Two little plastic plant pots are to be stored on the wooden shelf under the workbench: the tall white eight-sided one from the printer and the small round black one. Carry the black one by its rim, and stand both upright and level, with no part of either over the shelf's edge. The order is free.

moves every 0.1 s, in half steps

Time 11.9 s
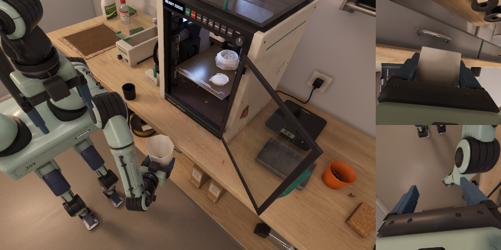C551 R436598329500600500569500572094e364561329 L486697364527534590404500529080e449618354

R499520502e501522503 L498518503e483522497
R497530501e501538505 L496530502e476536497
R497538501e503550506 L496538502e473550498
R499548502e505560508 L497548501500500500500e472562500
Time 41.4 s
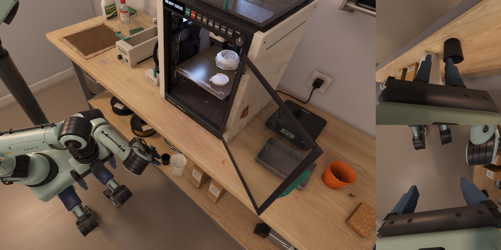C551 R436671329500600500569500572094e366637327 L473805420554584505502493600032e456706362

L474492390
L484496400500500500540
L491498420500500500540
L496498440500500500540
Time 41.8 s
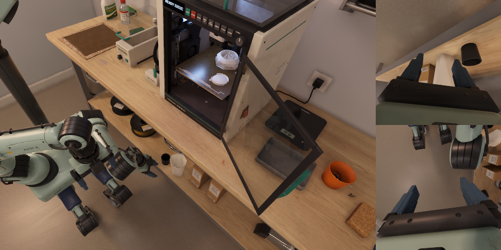C551 R436671329500600500569500572094e365636327 L470804405554584505502493600065e444697353

L497500466500500500522
hold
hold
hold
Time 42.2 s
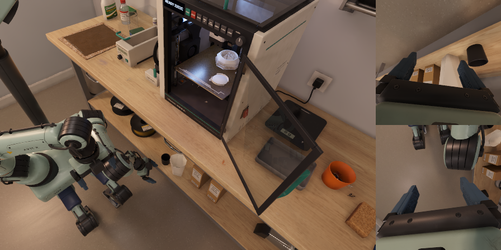C551 R436671329500600500569500572094e365636327 L470804399554584505502493600094e441695351

hold
L500500500
hold
hold
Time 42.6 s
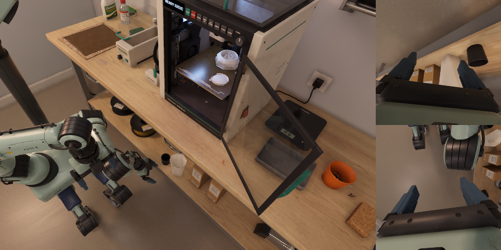C551 R436671329500600500569500572094e365636327 L470804399554584505502493600094e441695351

hold
hold
hold
hold
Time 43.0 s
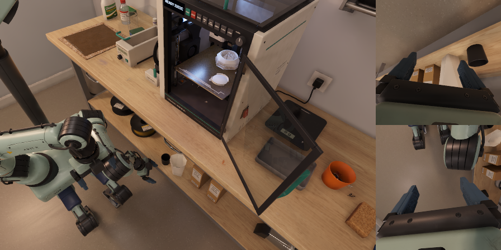C551 R436671329500600500569500572094e365636327 L470804399554584505502493600094e441695351

done
